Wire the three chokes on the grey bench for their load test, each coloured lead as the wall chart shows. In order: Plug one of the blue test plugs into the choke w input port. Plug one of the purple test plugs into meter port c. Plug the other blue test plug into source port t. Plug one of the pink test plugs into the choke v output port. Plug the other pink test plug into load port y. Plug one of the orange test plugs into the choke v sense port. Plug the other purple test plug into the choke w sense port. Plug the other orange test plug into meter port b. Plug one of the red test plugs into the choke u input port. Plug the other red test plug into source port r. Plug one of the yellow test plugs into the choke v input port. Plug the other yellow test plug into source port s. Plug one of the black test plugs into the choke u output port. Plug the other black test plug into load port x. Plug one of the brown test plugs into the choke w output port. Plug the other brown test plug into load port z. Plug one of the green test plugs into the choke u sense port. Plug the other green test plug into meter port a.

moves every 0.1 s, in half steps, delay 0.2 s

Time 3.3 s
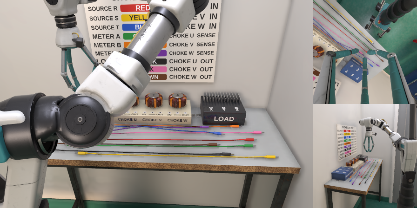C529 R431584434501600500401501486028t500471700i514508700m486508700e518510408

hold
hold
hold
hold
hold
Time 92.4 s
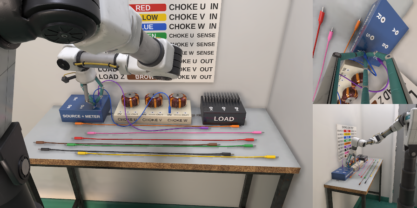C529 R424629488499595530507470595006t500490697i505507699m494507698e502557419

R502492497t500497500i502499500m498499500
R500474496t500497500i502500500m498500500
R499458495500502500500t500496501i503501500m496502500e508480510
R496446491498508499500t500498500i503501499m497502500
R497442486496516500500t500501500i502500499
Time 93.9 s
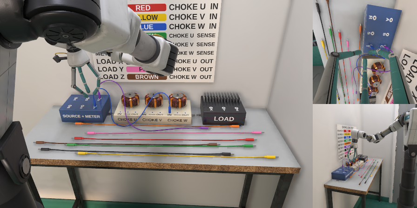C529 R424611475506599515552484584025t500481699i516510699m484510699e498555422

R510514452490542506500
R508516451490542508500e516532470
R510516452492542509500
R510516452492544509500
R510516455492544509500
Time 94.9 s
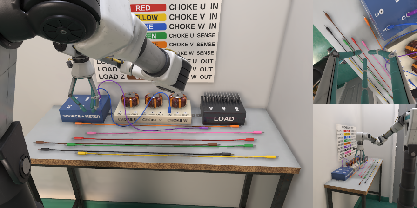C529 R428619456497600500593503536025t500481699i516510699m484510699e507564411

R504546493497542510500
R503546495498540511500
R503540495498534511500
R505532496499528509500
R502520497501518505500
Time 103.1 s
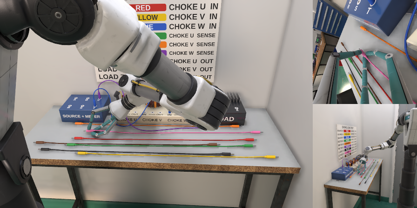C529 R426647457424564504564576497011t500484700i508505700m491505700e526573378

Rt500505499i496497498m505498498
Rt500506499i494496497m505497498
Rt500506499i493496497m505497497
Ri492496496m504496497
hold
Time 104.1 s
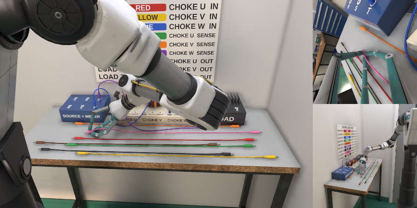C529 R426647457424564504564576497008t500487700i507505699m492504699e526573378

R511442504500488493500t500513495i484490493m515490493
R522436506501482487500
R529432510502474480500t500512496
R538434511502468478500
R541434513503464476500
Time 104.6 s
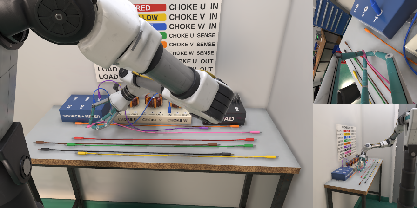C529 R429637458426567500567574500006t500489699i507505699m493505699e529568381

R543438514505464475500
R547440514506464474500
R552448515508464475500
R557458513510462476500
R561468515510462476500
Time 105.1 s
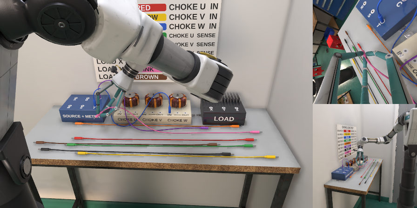C529 R439625460441579485577561521006t500489699i507505699m493505699e529560392

R565472516513462475500
R565476516513464475500
R566476514514464476500
R566478514515464479500
R569476513517464480500
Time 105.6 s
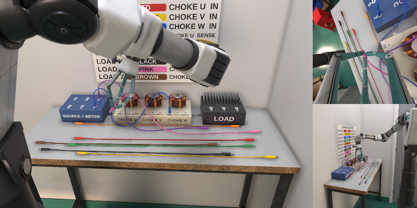C529 R454619464462590479577543547006t500489699i507505699m493505699e529553400

R569476513518464481500
R566478511518464481500
R567478512520464482500
R567478512522464483500
R569478509521464484500
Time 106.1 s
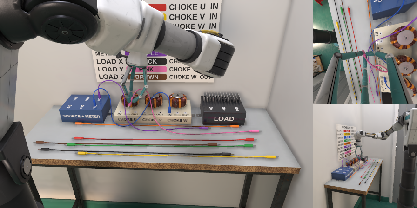C529 R473614468484597484564523574006t500489699i507505699m493505699e533546400

R569478509523464486500
R569480509523464488500
R566482511523462488500
R559492514525462489500
R548506517525464489500
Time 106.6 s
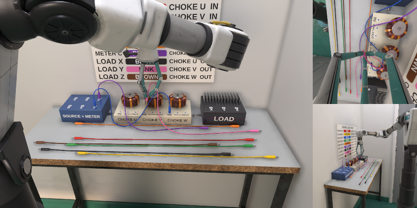C529 R489610471497600498542503591006t500489699i507505699m493505699e541539394

R532526521526464492500
R517540526525466494500
R509554524521472496500t500511497i484490493m515491494
R502558520517478499500
R500552512513486498500
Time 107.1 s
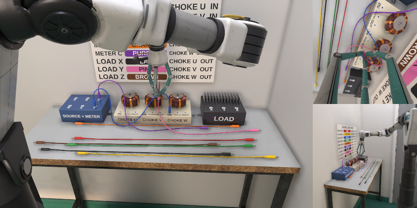C529 R498614477501599515518485597006t500489699i507505699m493505699e545537388

R497542505507492500500e499510495
R497526501e501500498
Re500498500
hold
hold
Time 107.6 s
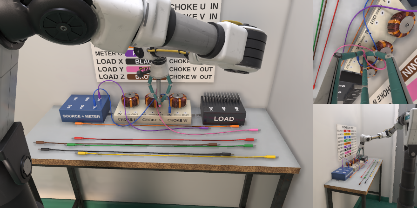C529 R498625480500597523507477597006t500488700i506504699m493504699e545539386

hold
hold
hold
hold
R498508499497500498500t500514495i482490492m517490492
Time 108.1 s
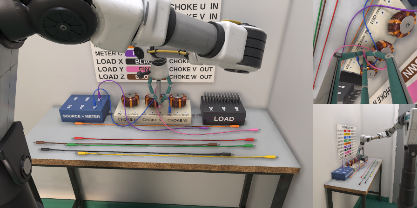C529 R498625480500597523507477597006t500488700i506504699m493504699e545539386

R496518500490500497500t500516494i480489490m519489490
R495520501m520488490
R497514501t500517493i482488491m519489491
R500508500498500499500
R501506498
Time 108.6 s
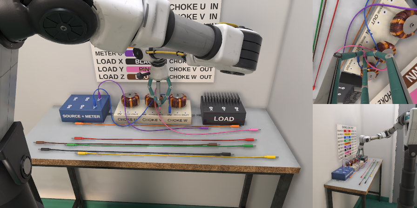C529 R498628480501598519507481598005t500488699i506505698m493504698e543542388

R498508499
R498508499
R498506496
R498502496
hold
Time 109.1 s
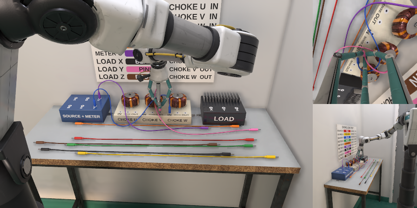C529 R498630481501598518507482598005t500489699i506505698m493505698e542543389

hold
R498506496t500518494i480487491m520487491
R498510496t500518493m520487490
R497516493
R499518495i480487490
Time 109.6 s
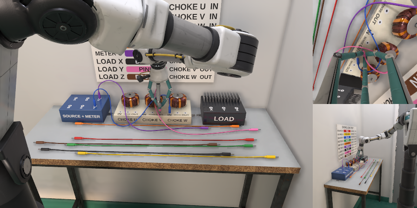C529 R498631481501598518507482598005t500489699i506505698m493505698e542543389

R499518495
R500520493
R498524492
R498526492
R499524495
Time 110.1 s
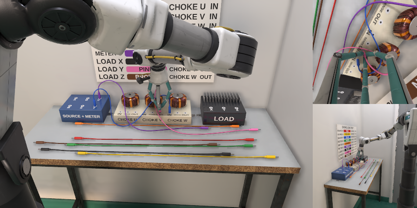C529 R498632481501598519507481598005t500490698i505506698m494506698e542544388

R499518495
hold
R499516495
hold
Ri482485491m519486491
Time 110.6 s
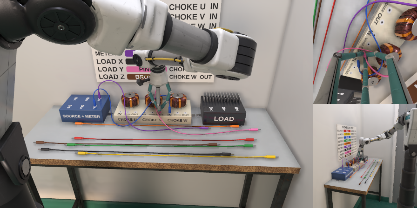C529 R498634480501598519507481598005t500490698i505507698m494506698e541545388

R499510495t500510496i489489494m512490494
R499504495t500499500i502497499m499497499
R499502495t500492501i510502501m491502501
R499494495t500490502i512503502m489503502
R497476493t500491502i511503502m489503502
R498450492t500497501i504502501m493503501
R498426485m495502501
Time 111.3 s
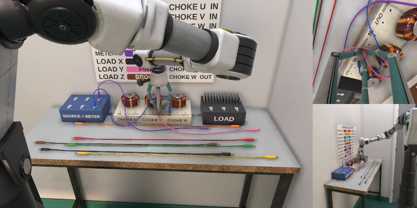C529 R498634480501598518507482598022t500482699i515509699m486508699e541544388

R499410474t500501500
R507404460m500501500
R520410451m503499500
R548432451497498501500m503499499
R576460454
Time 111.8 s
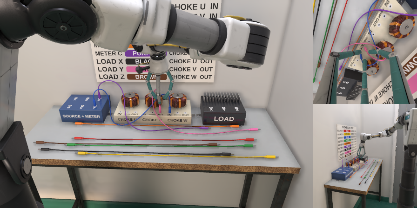C529 R500616474502598519507481598028t500481700i517510700m481511700e548534384

R602484461
R618500466497500501500m501500500
R628506469
R631510471497498501500
R631510471
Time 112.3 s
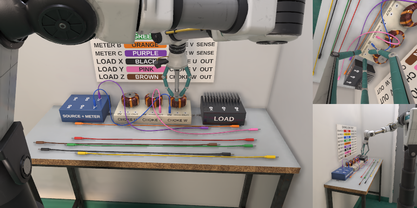C529 R518612466501599517506483598026t500481700i517510700m483510699e555519374

R631510468
R631508468
R631508468
R631508468498498499500
R631510468
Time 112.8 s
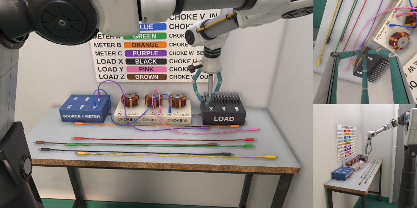C529 R548615460500599516505484599026t500481700i517510700m484509699e558504366

R630510470
R630512470
R625522474
R618534477498500499500
R607554485
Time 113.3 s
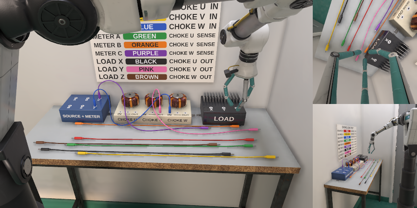C529 R580618453500599515504485599026t500481700i517510700m484509699e558500364

R597568490498498499500
R582570495
R565560497
R537538496499500497500
R515516495
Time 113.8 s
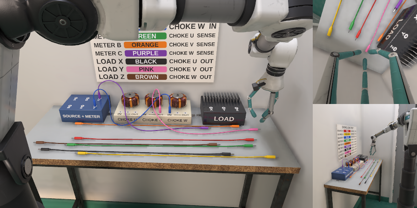C529 R600631452499599514503486599026t500481700i517510700m484509699e557514369

hold
hold
hold
hold
hold
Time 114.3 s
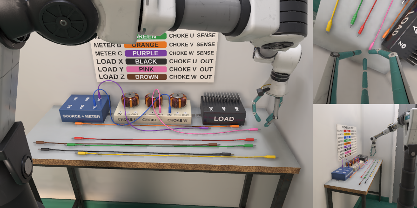C529 R603635451500599514503486599026t500481700i517510700m484509699e555520372

hold
R496494495
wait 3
R497494498t500506500i494497500m505497500
hold
hold
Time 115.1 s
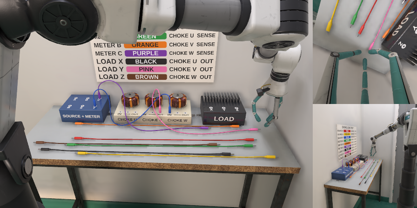C529 R603635451500599514503486599026t500481700i517510700m484509699e555520372

hold
hold
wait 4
R477522514500494500500
R462548533500490500500
R459562538500490500500e468572551
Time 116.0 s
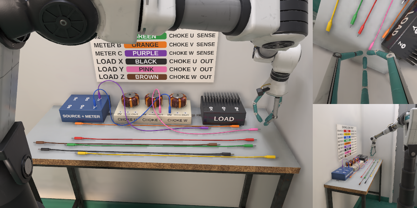C529 R603634451500599514503486599014t500486700i511507700m489507699e555520372

R473556530501494498500
R486538515
R492522502501498498500
R494506483501496498500
R493500465501492498500
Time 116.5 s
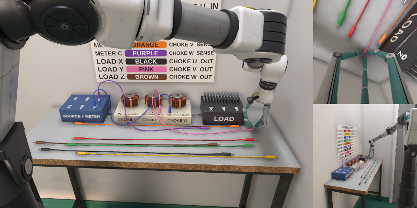C529 R598646458499599514498486599014t500486700i511507700m489507699e551530379

R494496448500488500500
R494496440500486500500i500499500
R494496448500486500500i501499499
R495494462500490500500i501498499m499499500
R496494479
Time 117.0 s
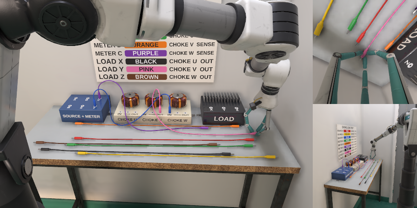C529 R597647450499599514490486599014t500486700i511507700m489507699e554526374

hold
Ri500501500m500501500
Ri499501501
Ri499502501
Ri500500501
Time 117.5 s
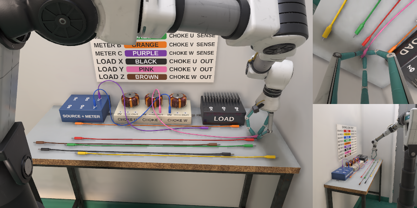C529 R597647447498599514487486598014t500486700i512506699m488506699e555522371

R497492498
R497482498500496500500i500499500
R497472498498492499500
R494466499497484498500
R494468499497474498500
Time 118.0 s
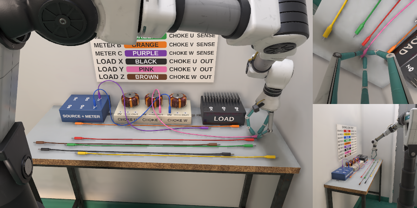C529 R597645447498599513485486598014t500486700i512507700m488507699e555521371

R493474500495464497500
R493482500493460496500
R490486501492456498500
R490488501492456498500
R490486501493456496500
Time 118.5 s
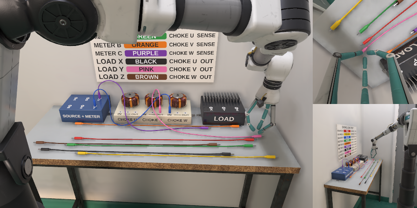C529 R595641447497600508461491592014t500486700i512507700m488507699e555521372

R491488499493456496500
R491488499494456494500
R490488501494456494500
R488486500494456494500
R488486500495456492500
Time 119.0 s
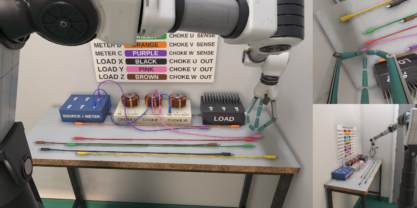C529 R594639447498600503435496576014t500486700i512507700m488507699e555522373

R489486498495456492500
R489488498497454493500
R489488498497454493500
R490488501497456493500
R488488500498456492500
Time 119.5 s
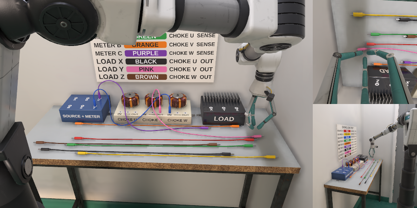C529 R593637448503600499411503546014t500486700i512507700m488507699e555521373

R488488500498456492500
R489488498498456492500
R490488497498456492500
R490488497500456493500
R489488498500458493500
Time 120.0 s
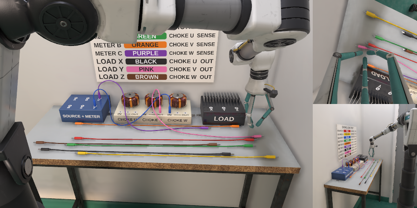C529 R591635448509600499402509517014t500486700i512507700m488507699e556519372

R491488499500464493500
R492490498499470495500
R494494499499482497500
hold
hold
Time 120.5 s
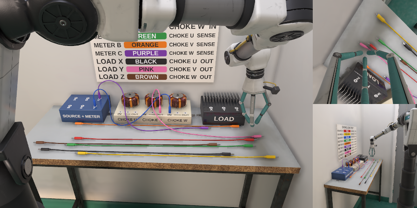C529 R590634448513599501402513489014t500486700i512507700m488507699e557516370

R498496496
hold
Rt500489499i502501499m498501500
hold
Rt500488500i502501500
Rt500494500
hold
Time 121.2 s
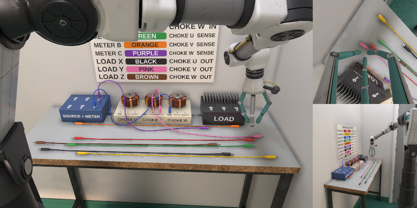C529 R590634448514599501402514487023t500476699i513507699m487508699e557515369

hold
hold
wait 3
R511518493500502504500
R524540487499506509500
R528558484500508512500
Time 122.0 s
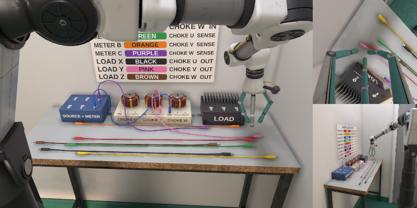C529 R591634448513599501402513488027t500472699i514508700m486508700e556516370

R525560485500508512500
R516548489
R507534492
R499518495
R498510496
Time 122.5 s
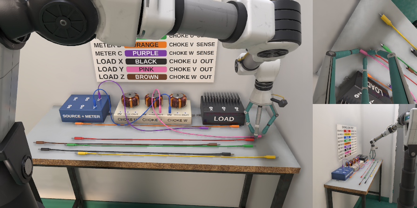C529 R595646446506600500400506492027t500472699i514508700m487508699e554525373

hold
Rt500499501
hold
hold
Rt500500501i496498500m504498500
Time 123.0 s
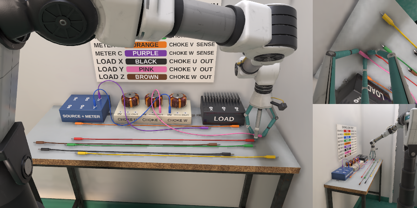C529 R596648446506600500401506492028t500471700i514508700m487508699e553527374

hold
Rt500502500
Rt500502499
Rt500503498m502498500
Rt500503497m503497499
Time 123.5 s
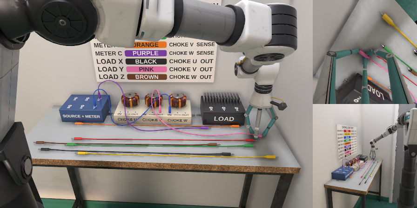C529 R596648446506600500401506492023t500470700i510506700m489506700e553527374

Rm504497499
Ri499499500m504497499
Rt500499502i498499500m503498499
Rt500497503i497498499m502499499
Rt500498504m501501499
